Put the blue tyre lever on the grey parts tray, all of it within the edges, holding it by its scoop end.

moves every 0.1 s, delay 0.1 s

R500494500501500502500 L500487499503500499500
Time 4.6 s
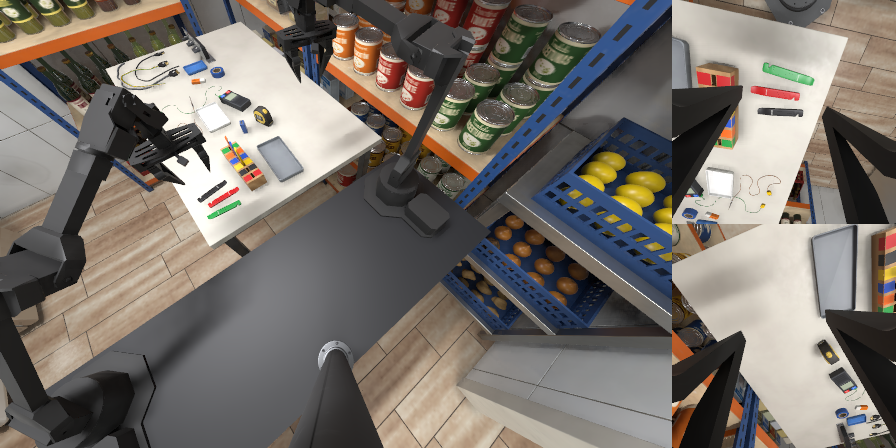C564 R483598415501600500422500437066 L409616342500600499422499438066

R496498498501498503500
R489504497501495505496
R478513495501490510500
R467521493501485514497
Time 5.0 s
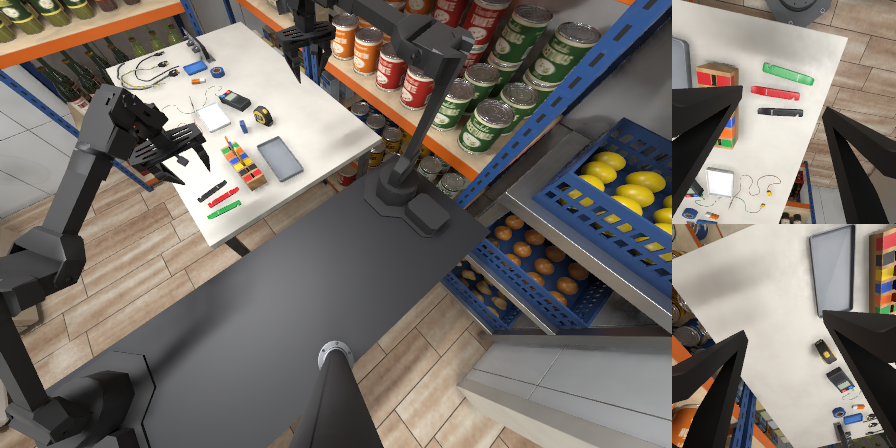C564 R481599415499600500423499436062 L409616342500600499422499438066

R460525492502482517500
R456525492502481519497
R455525492502481520500
R456525492502481520497
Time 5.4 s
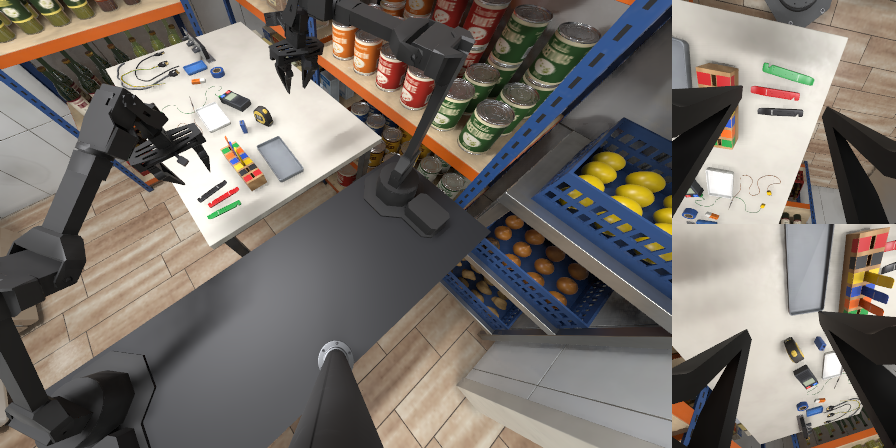C564 R470606413482598500438488422056 L409616342500600499422499438066

R458525492502481520500
R459525492502481520497
R461524493502481520500
R463523494502482520497
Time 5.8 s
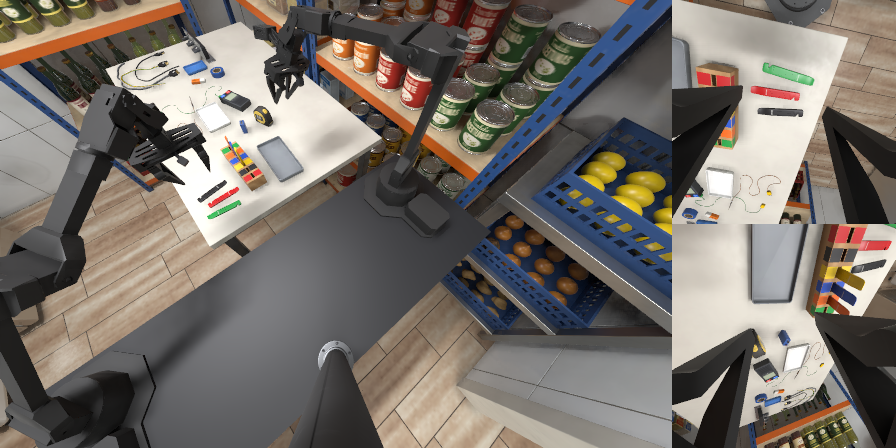C564 R457614411462593496460479411050 L409616342500600499422499438066

R465522494502482520500
R466521494502483520496
R468520494501483520500
R469519494501483519500
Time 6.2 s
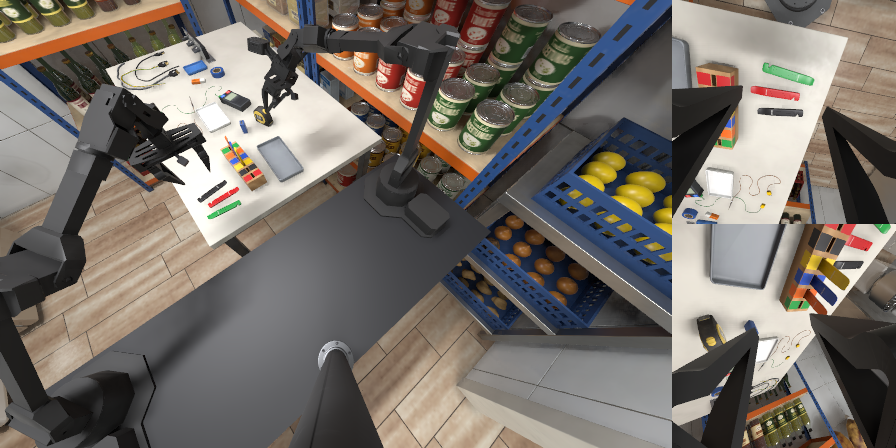C564 R446621408446583488485476404043 L409616342500600499422499438066

R471518493500482519500
R473516492500482519495
R474513492500482519500
R474509494501483519497
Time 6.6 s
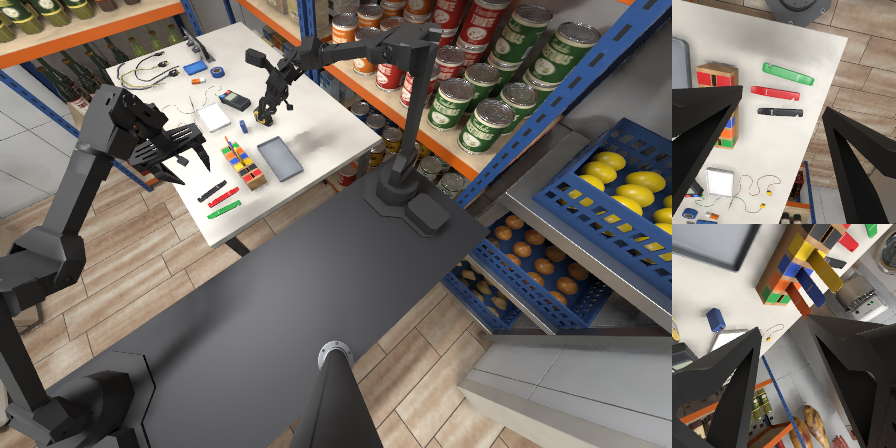C564 R438627406434571476511477403038 L409616342500600499422499438066

R476508495501483519500
R477507495501483520497
R478506494501482520500
R480507494501482520497
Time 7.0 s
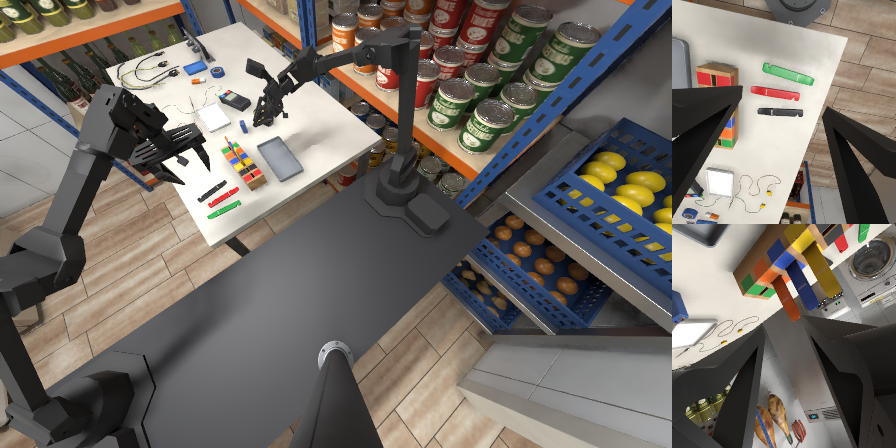C564 R431631403428559463534484407032 L409616342500600499422499438066

R482506493501482520500
R484506493501482520500
R486504494500483519500
R488503495500486516500
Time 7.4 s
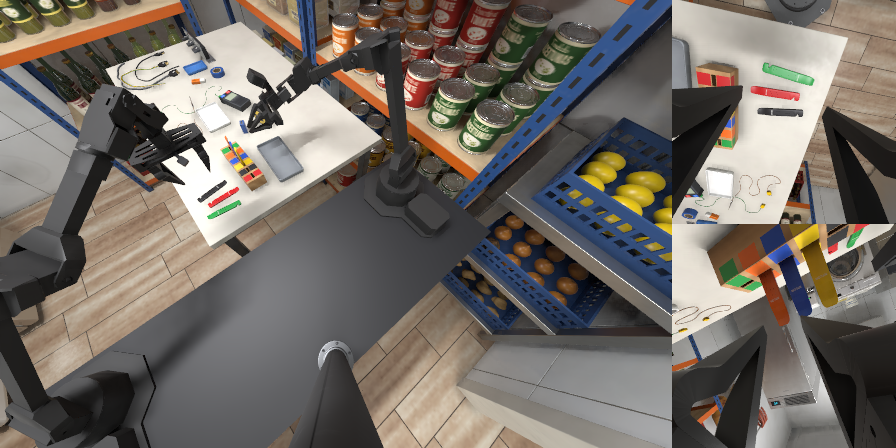C564 R426635400426545449554494416029 L409616342500600499422499438066

R492500497500490512500
hold
hold
hold
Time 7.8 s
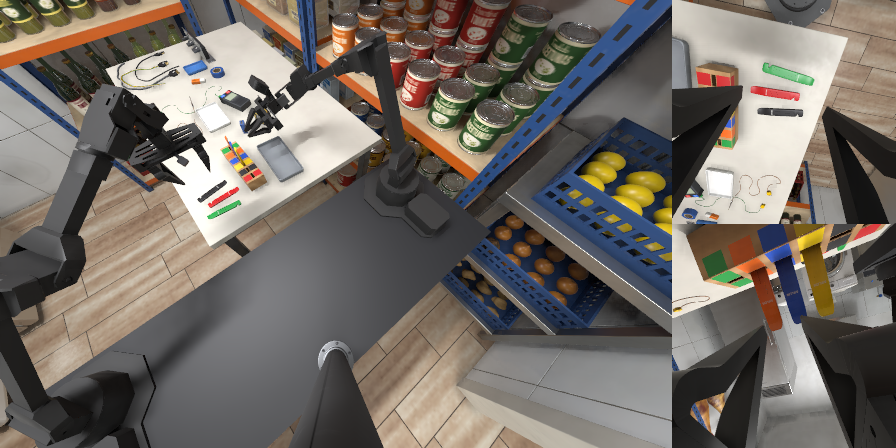C564 R424637399428537441563500423029 L409616342500600499422499438066

R497493502
R494497498502498502500
R491500492504496502500
R486503483506493501500
R481503477507492501500
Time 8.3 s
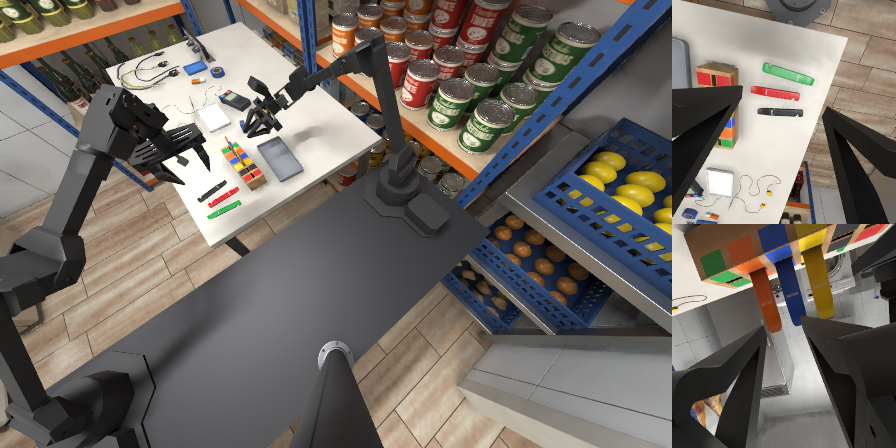C564 R424638398429537440565502424029 L409616342500600499422499438066

R478501476506493501500
R476498477504495502500
R477496479
R478495481
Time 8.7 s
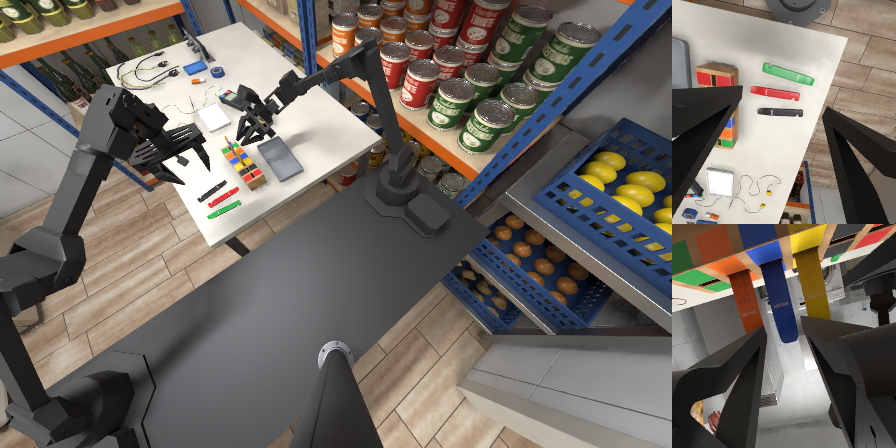C564 R418640391434541437570505429029 L409616342500600499422499438066

R481494485
R484494489
hold
R492493497
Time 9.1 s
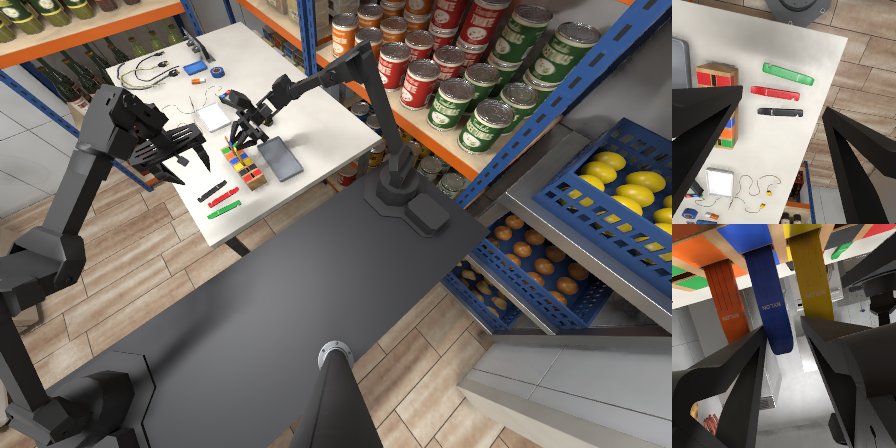C564 R414641386434541437571506430029 L409616342500600499422499438066

hold
hold
R495493500500501502471
hold
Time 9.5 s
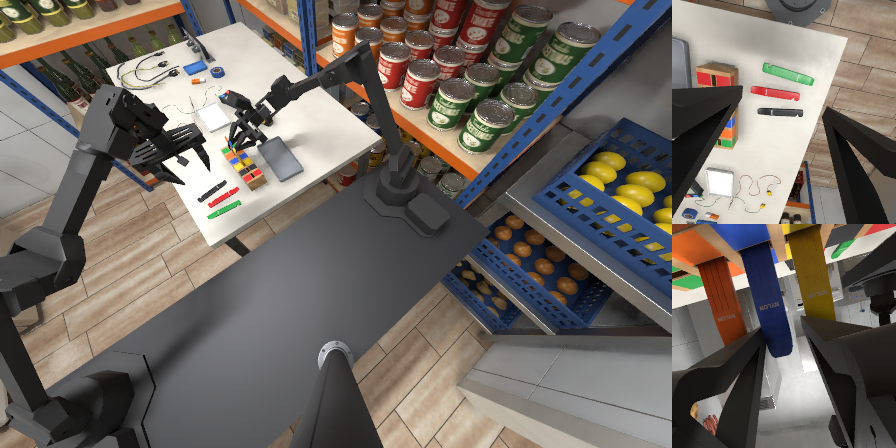C564 R413641385434541437571506430027 L409616342500600499422499438066

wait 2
R497493500
R497488499501500502500
R498481499501499503500
R498469498502499504500
R499455498502499505500
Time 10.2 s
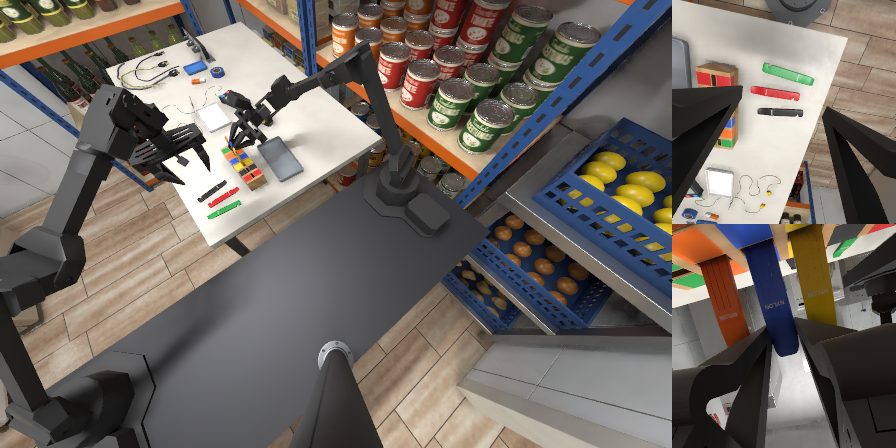C564 R413641385434541437571506430019 L409616342500600499422499438066

R499440498
R499427498
R499426498
R500433498503499506500
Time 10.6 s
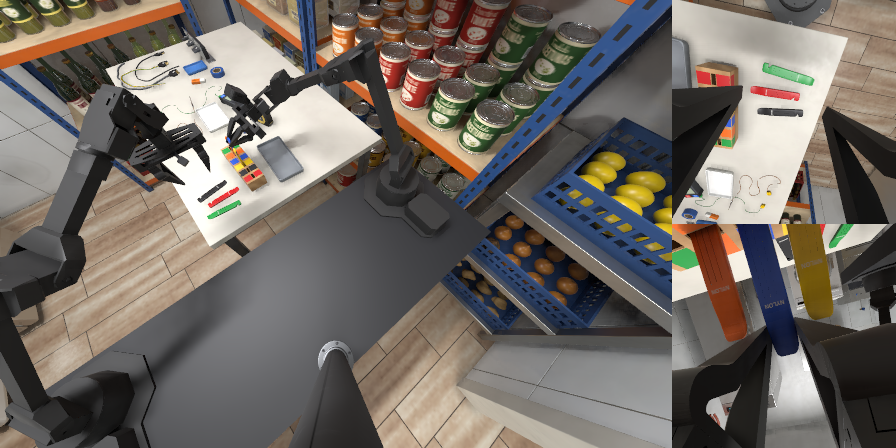C564 R413634385434541437571505430019 L409616342500600499422499438066

R500446498
hold
R500466498
hold
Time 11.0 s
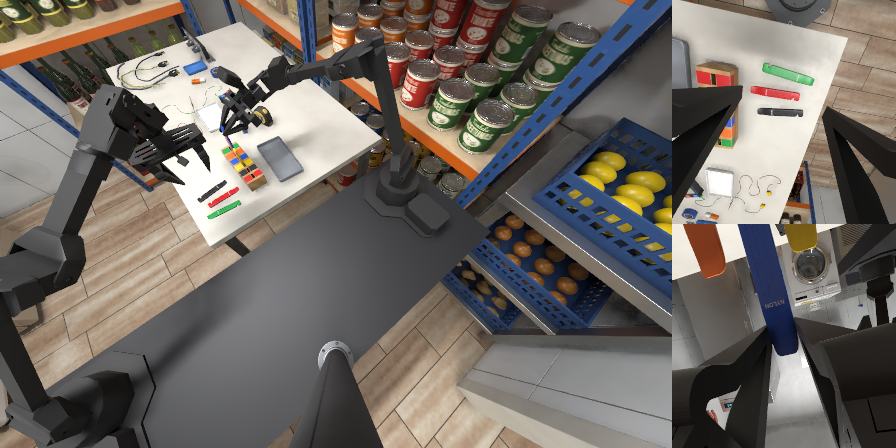C564 R413625385434541437571505430019 L409616342500600499422499438066

R500470499
R503472502502501504500
R507474505502504501500
R510474509501509496500
R513476512501513491500
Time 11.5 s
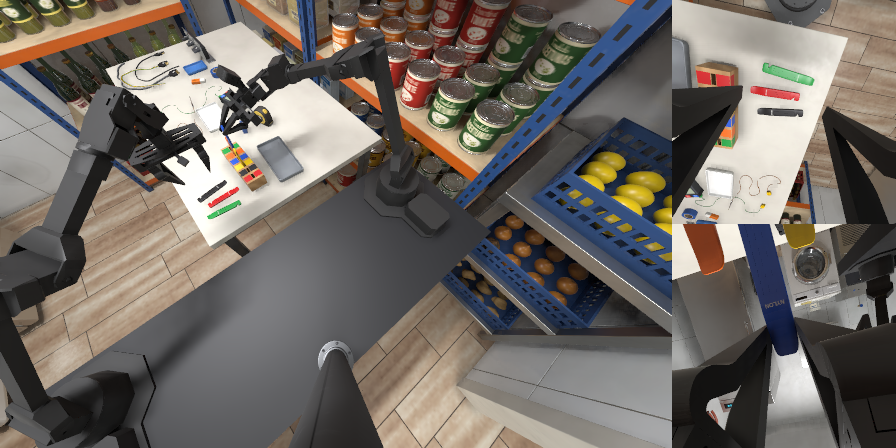C564 R414624385435542437571505430019 L409616342500600499422499438066

R513477513500516488500
R514477513500517487500
R514478513500518486500
R515479512501518486500
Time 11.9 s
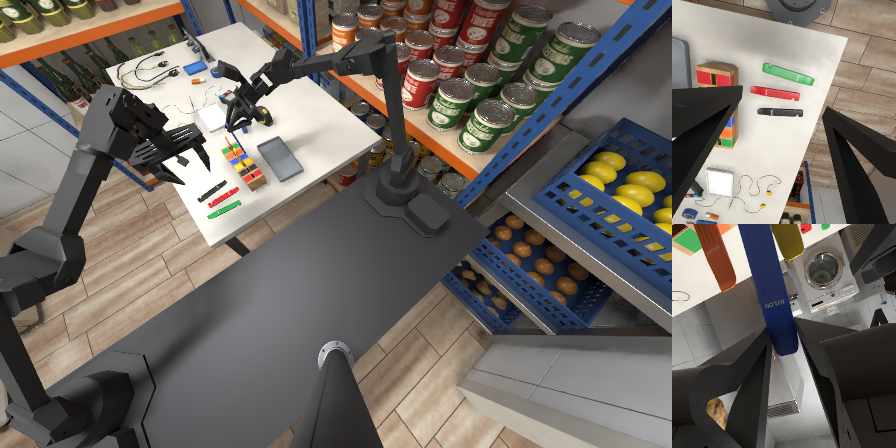C564 R417624389434551445560492420019 L409616342500600499422499438066

R515481512501518486500
R515482511501517485500
R514481511501517485500
R514480511501516485500
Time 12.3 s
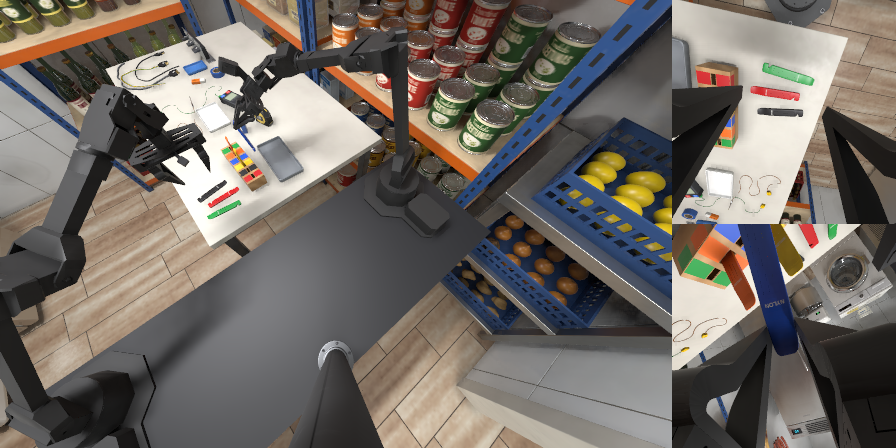C564 R422625392437564456540479411019 L409616342500600499422499438066

R513479512501516486500
R512481513501516487500
R512487512501516486500
R512494511500515485500
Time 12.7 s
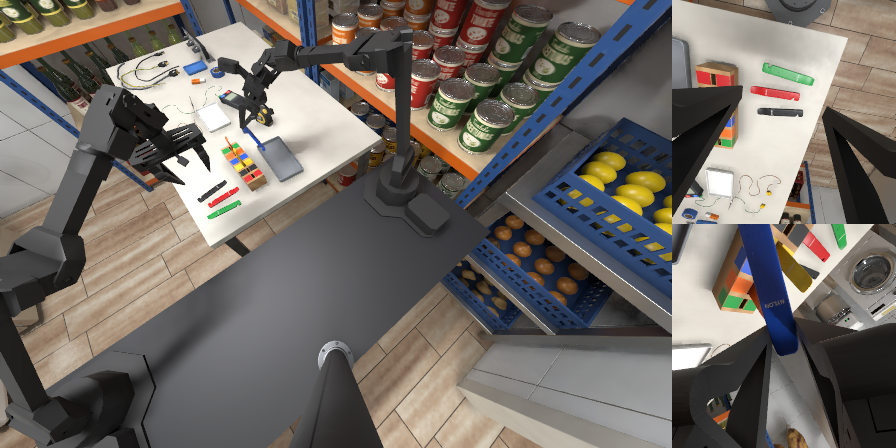C564 R426627396445576465517470406019 L409616342500600499422499438066

R511499511500514485500
R511503510499514484500
R510507511499515483500
R510510510498515482500
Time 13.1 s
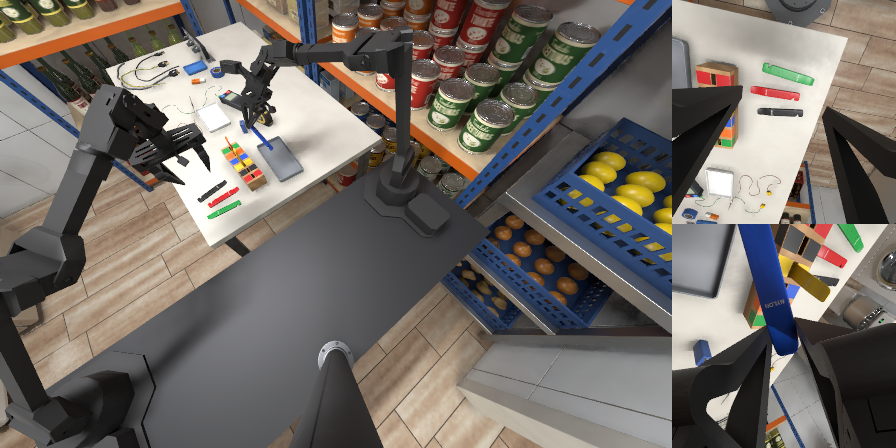C564 R431629400455585472495467406019 L409616342500600499422499438066

R510510510499515482500
R511510510499516482500
R510510510499516482500
R510511509499516482500
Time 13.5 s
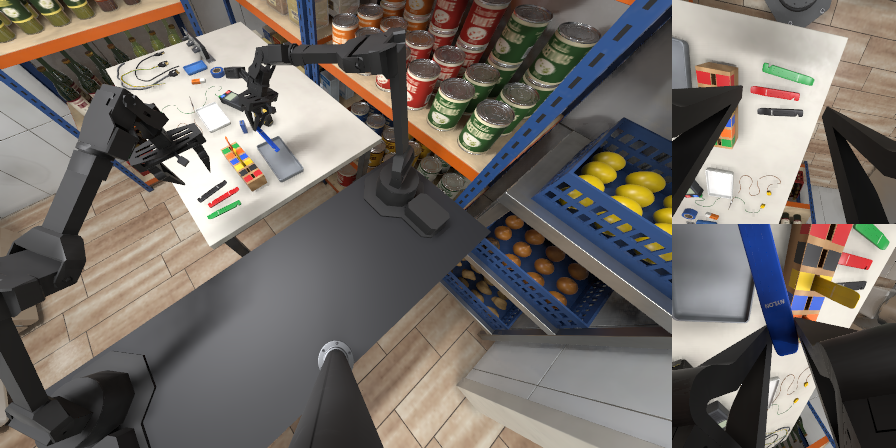C564 R435634403469592477471468410019 L409616342500600499422499438066

R509511509498516482500
R508512508498516482500
R508512507498516482500
R507513506498516481500
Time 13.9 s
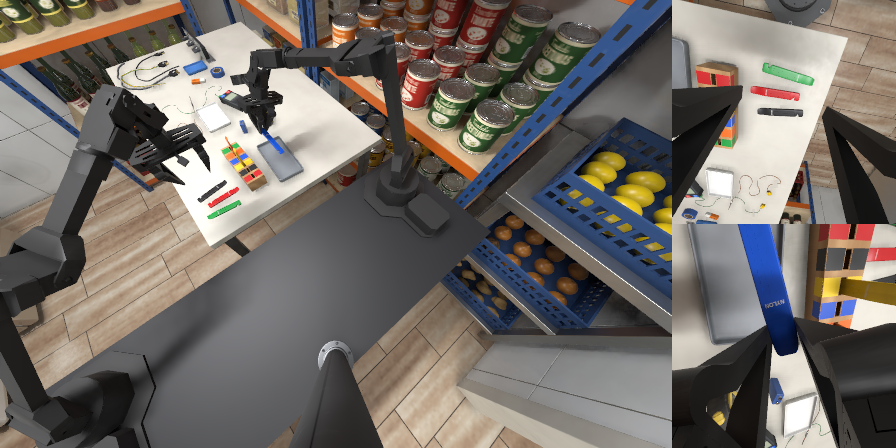C564 R439639405485596478449474418019 L409616342500600499422499438066

R506514505498516481500
R505515504498516481500
R504515503499516482500
R503515503499515482500
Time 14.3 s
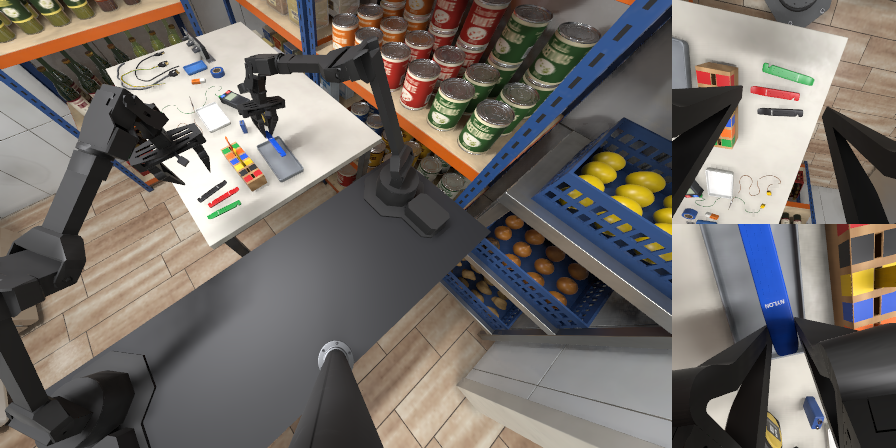C564 R441645407502597477430485430019 L409616342500600499422499438066

R501512502499513485500
R500509501499510488500
R499504500499507493500
hold
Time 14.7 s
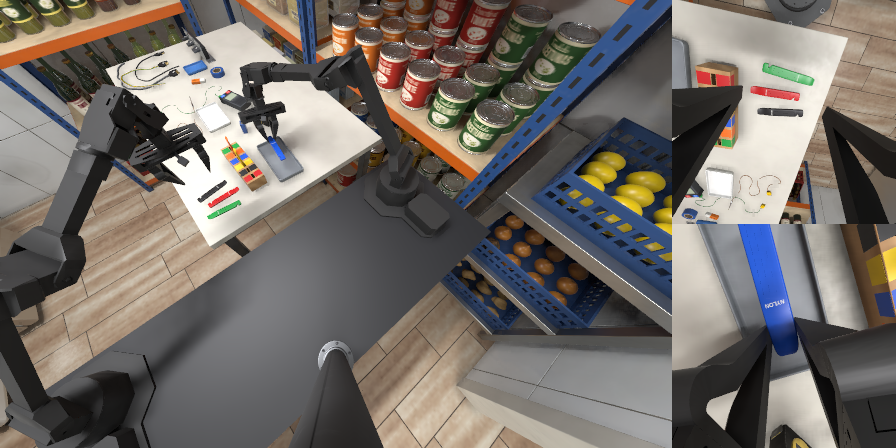C564 R443650408516595474419498442019 L409616342500600499422499438066

R497497500500501499500
R497495500
hold
R497495500
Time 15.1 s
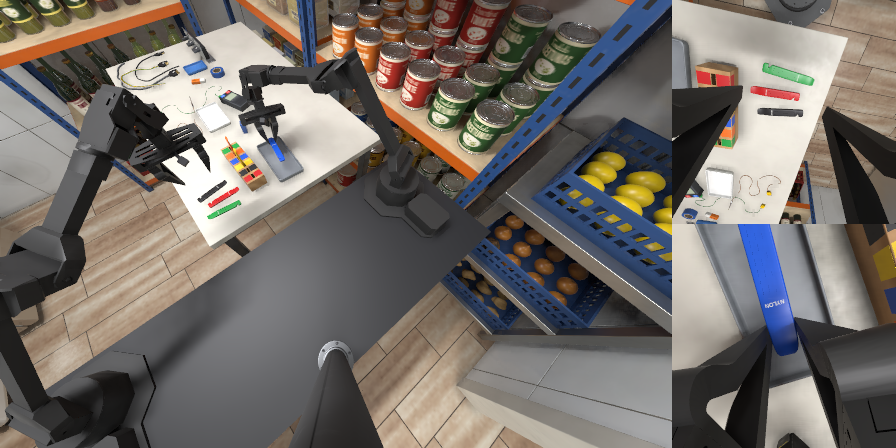C564 R443652408519594472417500444019 L409616342500600499422499438066

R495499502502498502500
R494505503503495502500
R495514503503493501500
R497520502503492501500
